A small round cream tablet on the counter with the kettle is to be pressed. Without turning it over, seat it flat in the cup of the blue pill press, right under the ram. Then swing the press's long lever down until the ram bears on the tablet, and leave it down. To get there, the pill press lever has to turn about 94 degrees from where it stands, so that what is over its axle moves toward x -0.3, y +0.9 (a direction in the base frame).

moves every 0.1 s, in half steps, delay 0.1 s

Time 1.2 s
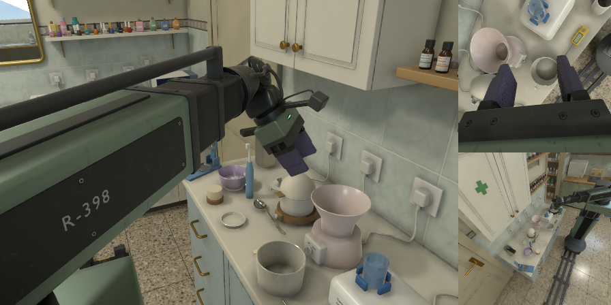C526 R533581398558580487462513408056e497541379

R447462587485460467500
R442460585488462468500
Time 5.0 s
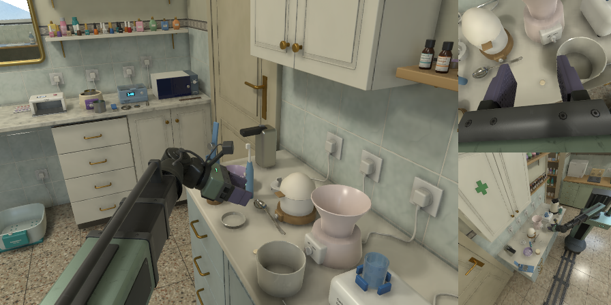C526 R508620430586549513515500401056e463595399

R500548500e500542500
R500550500e500542500
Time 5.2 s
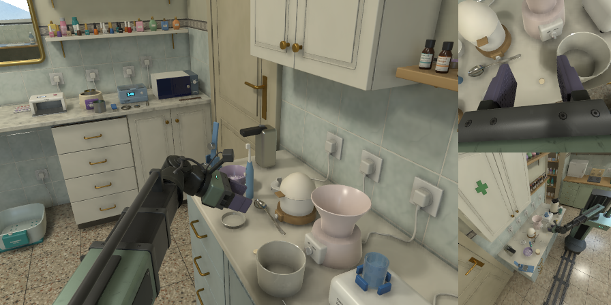C526 R508625430586549513515500401056e463600399

R500550500e500542500
R500550500e500542500
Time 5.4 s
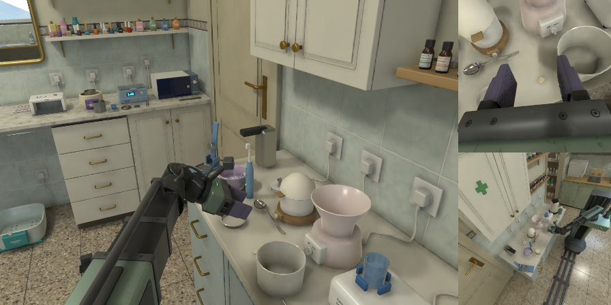C526 R508630430586549513515500401056e463605399

R500550500e500542500
R500550500e500542500
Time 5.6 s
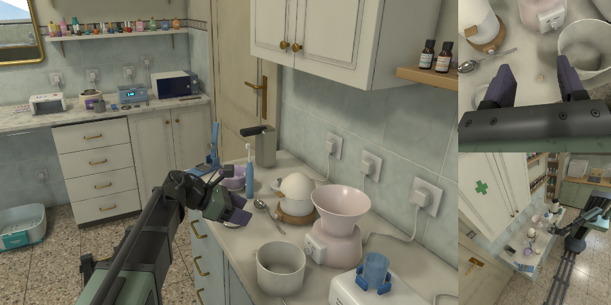C526 R508635430586549513515500401056e463610399

R500548500e500542500
R500548500e500542500
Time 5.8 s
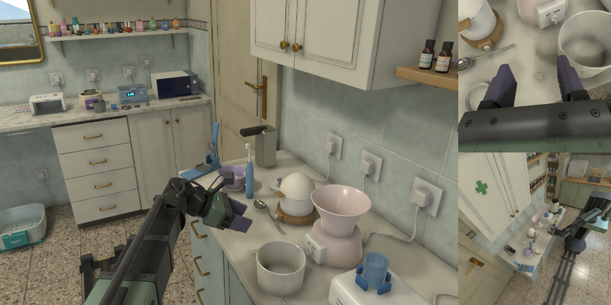C526 R508640430586549513515500401056e463615399

R500550500e500542500
R500550500e500542500
